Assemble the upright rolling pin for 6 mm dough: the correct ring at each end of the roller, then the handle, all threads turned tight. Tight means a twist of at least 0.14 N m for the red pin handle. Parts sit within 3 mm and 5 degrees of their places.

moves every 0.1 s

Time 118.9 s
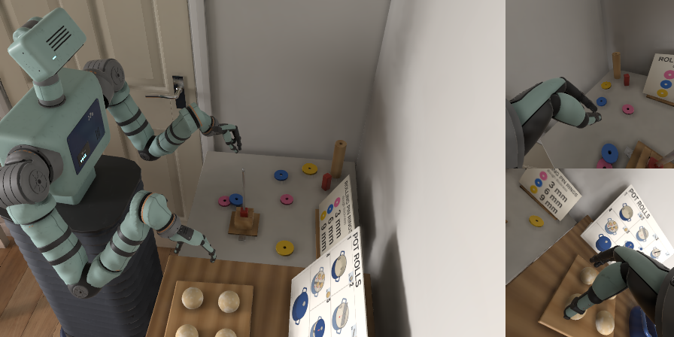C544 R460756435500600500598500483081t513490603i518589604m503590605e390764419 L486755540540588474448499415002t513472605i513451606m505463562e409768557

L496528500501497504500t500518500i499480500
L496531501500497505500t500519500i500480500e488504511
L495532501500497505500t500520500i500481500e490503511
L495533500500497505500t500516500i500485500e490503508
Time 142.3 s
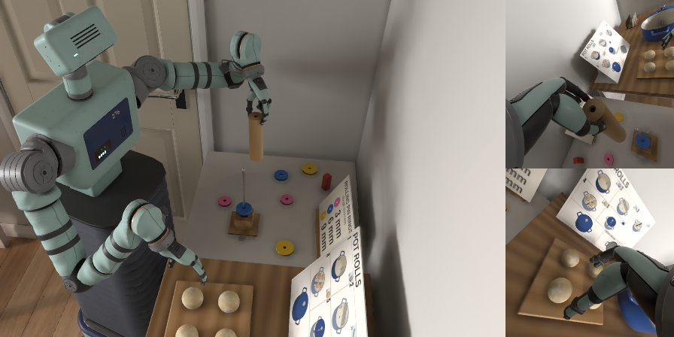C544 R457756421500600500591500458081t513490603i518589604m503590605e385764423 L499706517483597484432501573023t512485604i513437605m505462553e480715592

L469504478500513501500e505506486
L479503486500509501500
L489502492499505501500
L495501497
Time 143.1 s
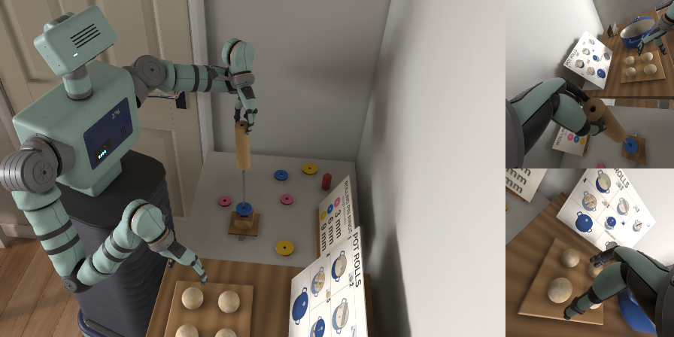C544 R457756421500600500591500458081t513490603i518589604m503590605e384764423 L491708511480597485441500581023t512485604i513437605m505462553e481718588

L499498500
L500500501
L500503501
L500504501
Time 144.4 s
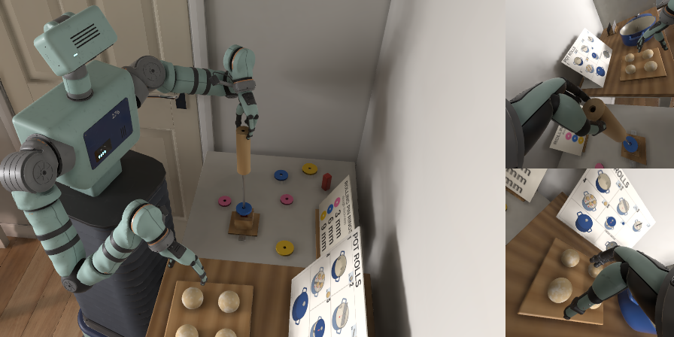C544 R457756421500600500591500458081t513490603i518589604m503590605e384764423 L492713511480597485441500581023t512485604i513437605m505462553e479723588

hold
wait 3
L498511500e496514497
L497524500e489527496
L497532500e484533496
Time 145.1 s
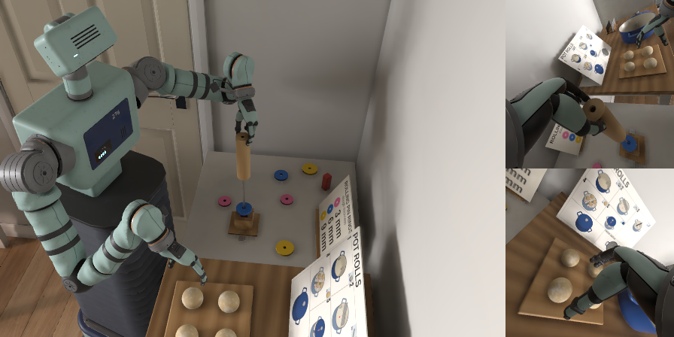C544 R457756421500600500591500458081t513490603i518589604m503590605e385764423 L491720511480597485441500581023t512485604i513437605m505462553e477729588

L498536500e479536495
L498539500e476538493
L498539500e474536492
L498540499e471535491
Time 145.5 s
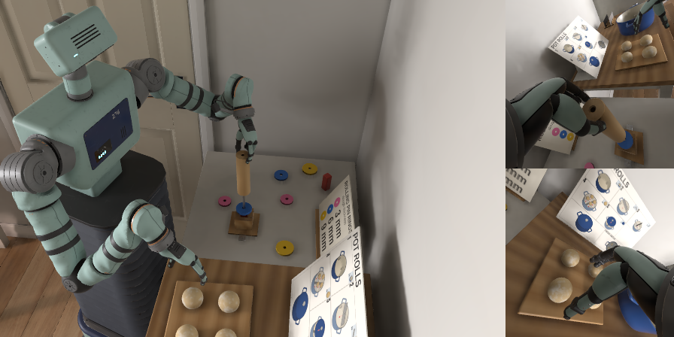C544 R457756421500600500591500458081t513490603i518589604m503590605e385764423 L491739511480597485441500581023t512485604i513437605m505462553e466745585

L499538499e470532490
L499534500e472527490
L498529500e476521491
L498520500e482514493
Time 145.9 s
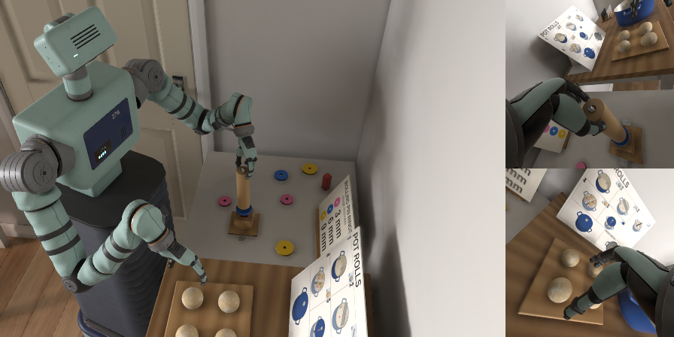C544 R457756421500600500591500458081t513490603i518589604m503590605e385764423 L491754511480597485441500581023t512485604i513437605m505462553e453758581

L499512500t501489499i501512498
L499505500t500496500i500504500
L499500500t500501500i500499500
Lt500501500
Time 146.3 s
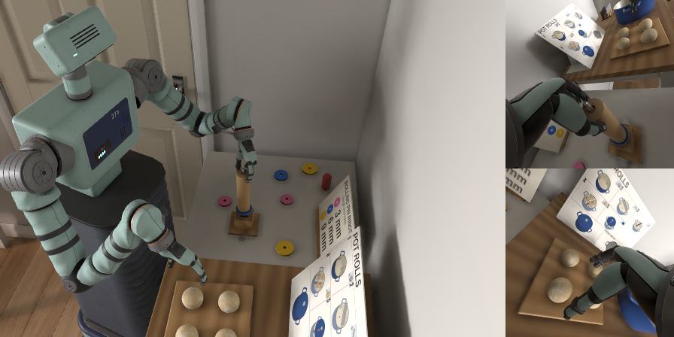C544 R457756421500600500591500458081t513490603i518589604m503590605e385764423 L491756511481597485441500581025t512487604i512436606m505462553e450760580

Lt500502500i500498500
Lt500502500i500498500
Lt500506500i500494500m500500501
Lt500509500i500490500m500501505
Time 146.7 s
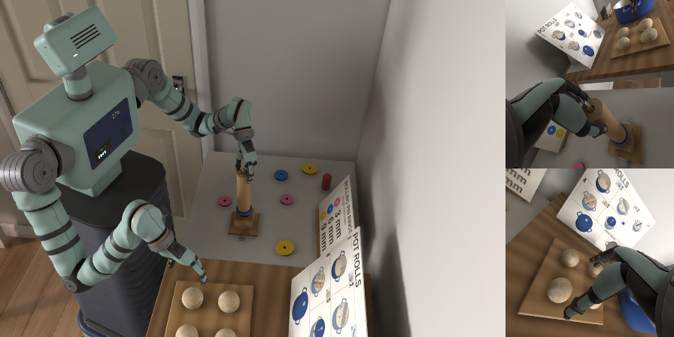C544 R457756421500600500591500458081t513490603i518589604m503590605e385764423 L491756511480597485441500581031t512490605i512432605m505462553e450760580

Lt500507500i500492500m500500505
Lm500500505
Lm500500505
L499493500
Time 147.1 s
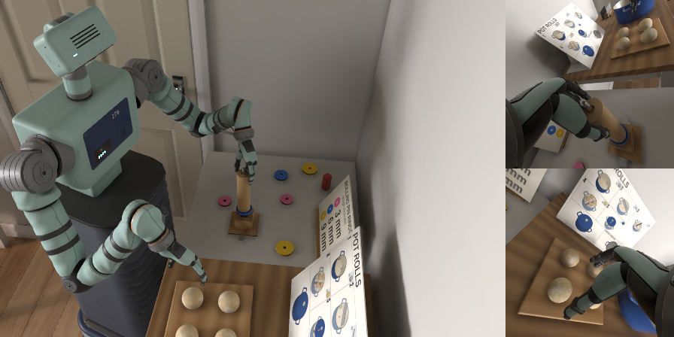C544 R457756421500600500591500458081t513490603i518589604m503590605e385764423 L491756511480597485441500581039t512496605i512426605m505463560e450760580

L499480501m500500503
L506478507500497500500m500500502
L522493516499491500500e504496503
L534508523499487500500e493505498
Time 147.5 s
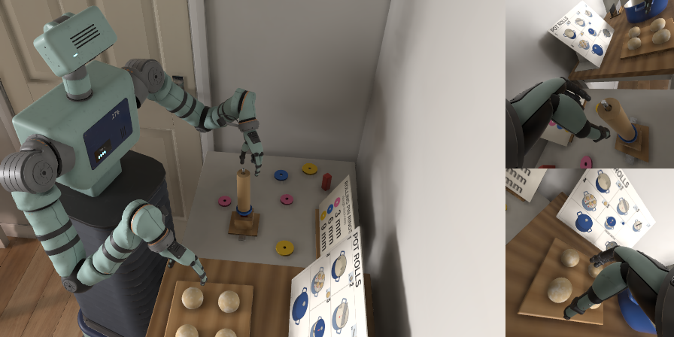C544 R457756421500600500591500458081t513490603i518589604m503590605e385764423 L498751516482597483434501575039t512496604i512426605m505463562e454756583

L538518526500486500500e490508495
L537523527500485500500t500505500i500495500e489509494
L535526528500484500500e489509494
L531527530501485499500e488509496
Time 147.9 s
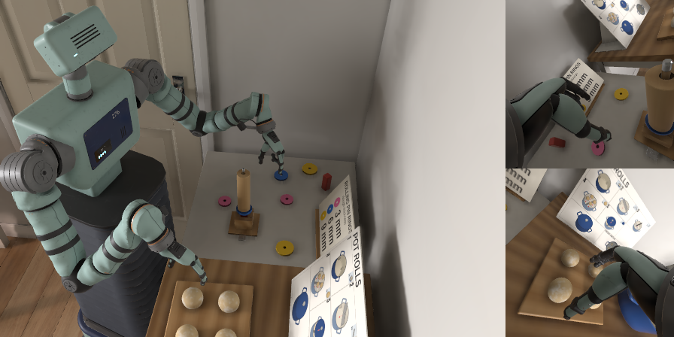C544 R457756421500600500591500458081t513490603i518589604m503590605e385764423 L515762528485596479419500558045t512500605i512421606m505463562e450759581

L525530534501485499500e485509499
L518532538501484499500e480510501
L510532540501484499500
L505533541500485499500
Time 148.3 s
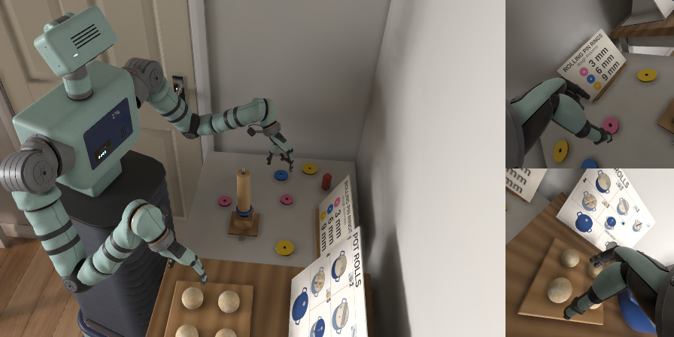C544 R457756421500600500591500458081t513490603i518589604m503590605e385764423 L522776544490597476408500538047t512501604i512421606m505463562e442763582

L503534541500485499500
L501534541501485500500
L500534541501485500500
L501535540501485499500e483505499
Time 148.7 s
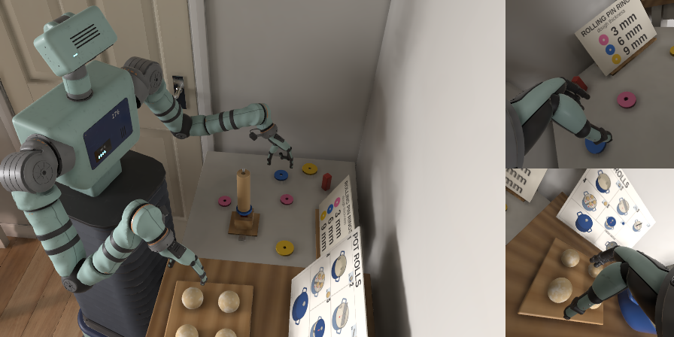C544 R457756421500600500591500458081t513490603i518589604m503590605e385764423 L524791562495596474401500517047t512501604i512421606m505463562e433766585

L502535537501486499500e487505496
L501532529501488500500
L501525518501491500500
L501516510501494500500
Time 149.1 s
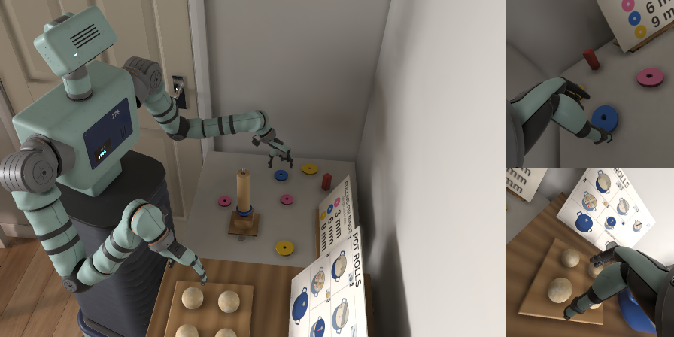C544 R457756421500600500591500458081t513490603i518589604m503590605e385764423 L525804573499596474400500501047t512501604i512421606m505463562e429767583

L500506504
L499500500500499499500
hold
hold
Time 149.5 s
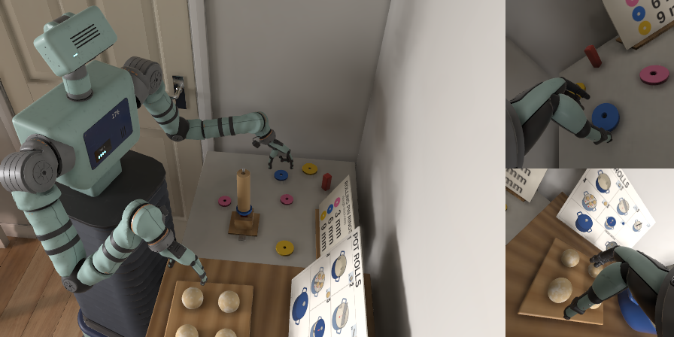C544 R457756421500600500591500458081t513490603i518589604m503590605e385764423 L525805574500596474400500500047t512501604i512421606m505463562e429767583

L499505498
L499512495
L499513495
L499511496
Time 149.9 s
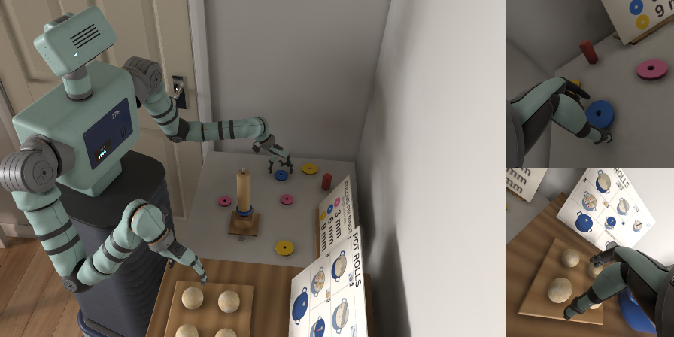C544 R457756421500600500591500458081t513490603i518589604m503590605e385764423 L525811572500597474400500500047t512501604i512421606m505463562e429768582

L499509498
L499508499
hold
L499501500
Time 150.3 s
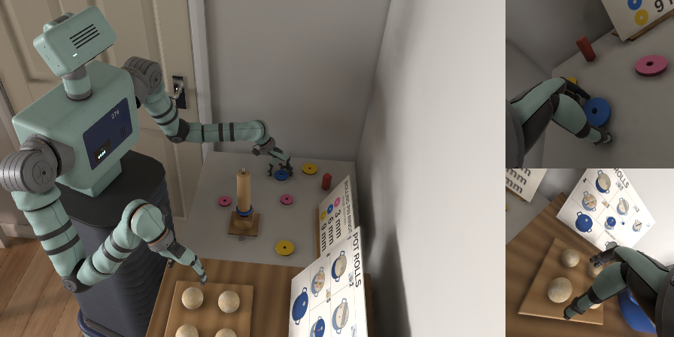C544 R457756421500600500591500458081t513490603i518589604m503590605e385764423 L525813572500597474400500500047t512502604i512421606m505463562e429768581

Lt501499500
hold
Lt501496500i501502500
L498499500t500494500i500504500
L498498500
L499498500t500493500i500504500
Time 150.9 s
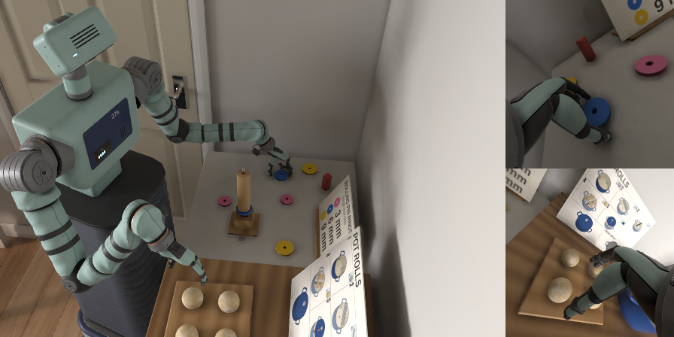C544 R457756421500600500591500458081t513490603i518589604m503590605e385764423 L525813572500597474400500500043t513499604i512423605m505463562e429768581

Lt500494500i500504500
Lt500495500i500504500
Lt500495500i500504500
Lt500495500i500504500
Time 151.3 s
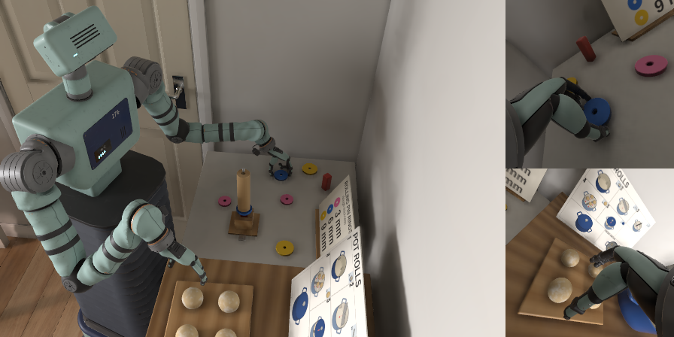C544 R457756421500600500591500458081t513490603i518589604m503590605e385764423 L525813572500597474400500500036t513494604i512428605m505463562e429768581

Li500505500
Lt500499500i500501500
Lt500493500i501507500m500500499
Lt500486499i501513499m500500497
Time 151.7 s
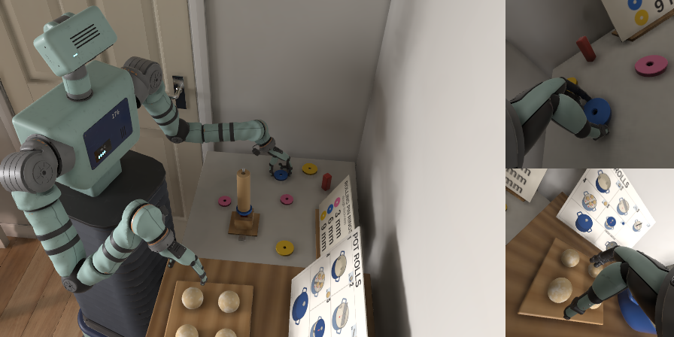C544 R457756421500600500591500458081t513490603i518589604m503590605e385764423 L525813572500597474400500500033t513492604i513429605m505463562e429768581

Lt501481498i502518498
Lm500500497
Lt501480497i502519497m500500497
hold
Lm500500497
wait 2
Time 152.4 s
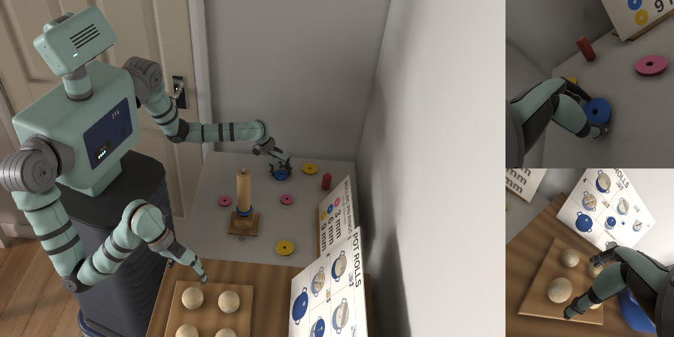C544 R457756421500600500591500458081t513490603i518589604m503590605e385764423 L525813572500597474400500500031t513491604i513431605m505463556e429768581

L500499500m500500498
hold
hold
Li501518497m500499498
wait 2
L497485498
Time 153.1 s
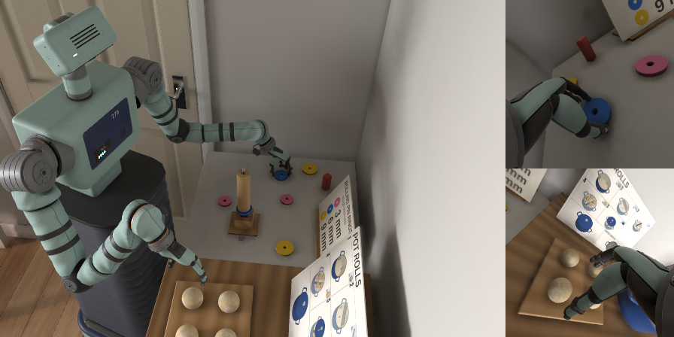C544 R457756421500600500591500458081t513490603i518589604m503590605e385764423 L525812572500597474400500500032t513491604i513431605m505462553e429768581

L495471495500501500500
L491462487500505500500
L487456479500508500500e497500501
L484455474500509500500e498500499
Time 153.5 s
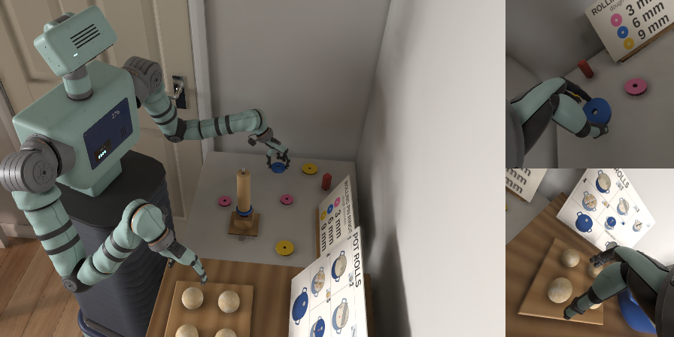C544 R457756421500600500591500458081t513490603i518589604m503590605e385764423 L521795565499597474400500507031t513490604i513431605m505462553e427768582

L483456471499510500500e501499501
L483456470499511501500e506498503
L483456469500511501500
L483457470500511500500
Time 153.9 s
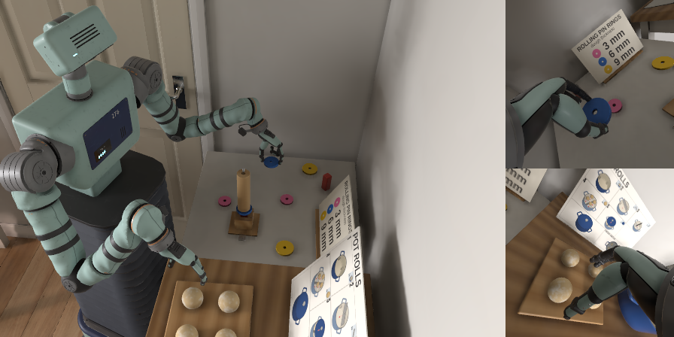C544 R457756421500600500591500458081t513490603i518589604m503590605e385764423 L514777552495597475403501523031t513490604i513431605m505462553e429767583

L482457470499511500500
L482456469499511501500
L483456470499511501500e528489505
L483456470499511501500e532486505
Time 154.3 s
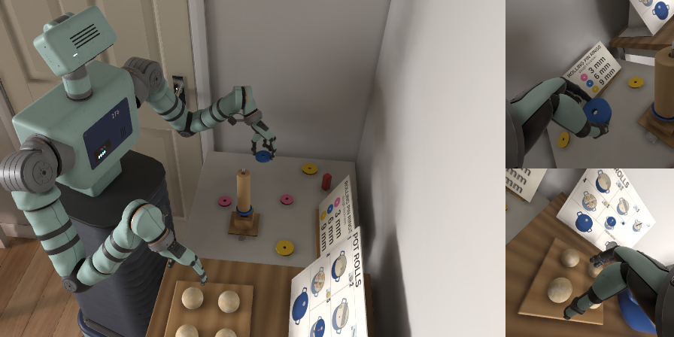C544 R457756421500600500591500458081t513490603i518589604m503590605e385764423 L506758539491597476407501538031t513490604i513431605m505462553e438764585

L483456470500511501500e535481508
L481459468500511501500e537477507
L479464464499511501500e536477503
L477478461499511500500e527486493
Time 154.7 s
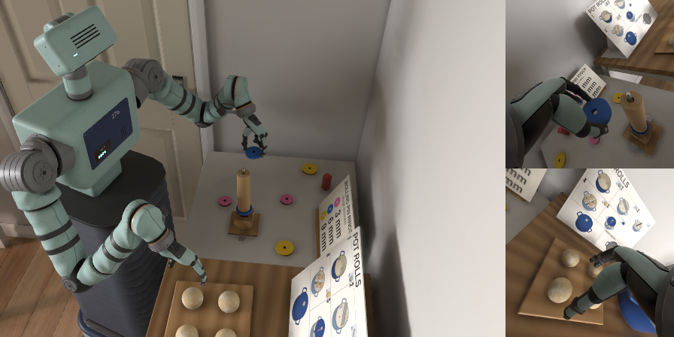C544 R457756421500600500591500458081t513490603i518589604m503590605e385764423 L498743524487597478415500552031t513490604i513431605m505462553e453755588

L476492460499511500500e516496483
L481500467499509501500e507502481
L487503478499506501500e501504485
L493502489
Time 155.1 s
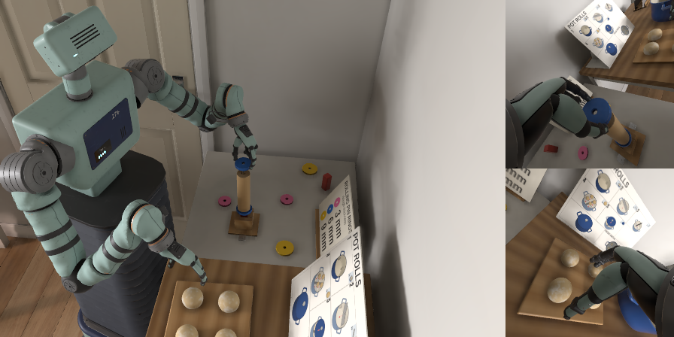C544 R457756421500600500591500458081t513490603i518589604m503590605e385764423 L491743512484597479421500561031t513490604i513431605m505462553e457754581

hold
hold
hold
L499499500
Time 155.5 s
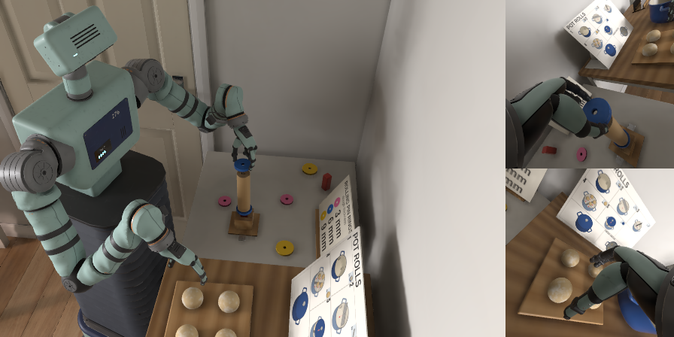C544 R457756421500600500591500458081t513490603i518589604m503590605e385764423 L491743511484596479421500561031t513490604i513431605m505462553e457755580

L499501500
L500503500
L500504500
L499504500
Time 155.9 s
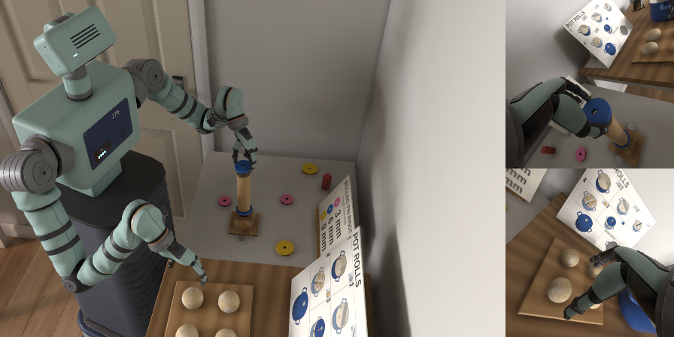C544 R457756421500600500591500458081t513490603i518589604m503590605e385764423 L491746511484596479421500561031t513490604i513431605m505462553e456756580

L499504500
L499504500
L498504500
L499504501
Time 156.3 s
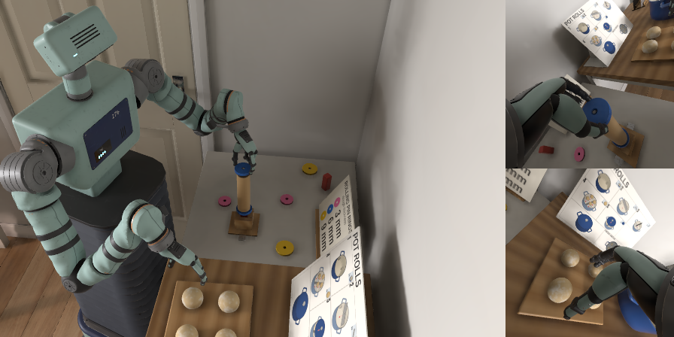C544 R457756421500600500591500458081t513490603i518589604m503590605e385764423 L491748511484596479421500561031t513490604i513431605m505462553e453758579

L499504501e494505496
L499504500e494505495
L499504500e495504497
L499504500e495504497
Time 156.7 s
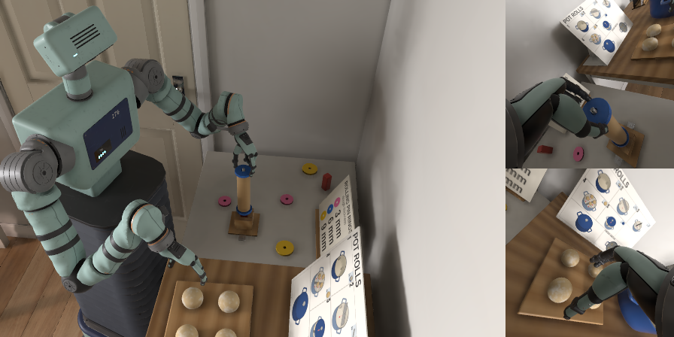C544 R457756421500600500591500458081t513490603i518589604m503590605e385764423 L491750511484596479421500561031t513490604i513431605m505462553e451760578

L499504500t501487499i501513499
Lt500496500i500504500
Lt500501500i500499500
Lt500501500i500499500
Lt500502500i500498500
Lt500502500i500498500
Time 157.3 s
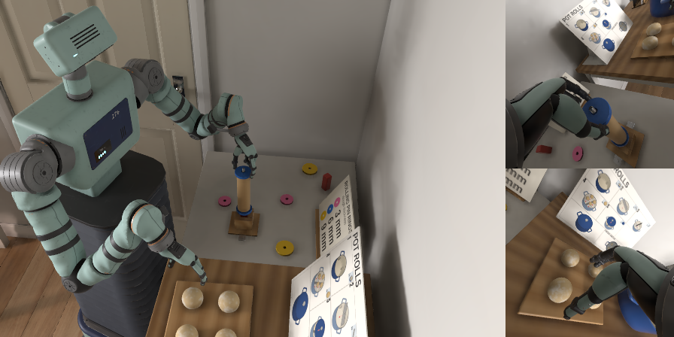C544 R457756421500600500591500458081t513490603i518589604m503590605e385764423 L491752511484596479421500561035t513493604i513428605m505462553e450761578

Lt500507500i500494500m500501502
Lt499509500i500492500m500501505
Lt499507500i500494500
Lm500500505
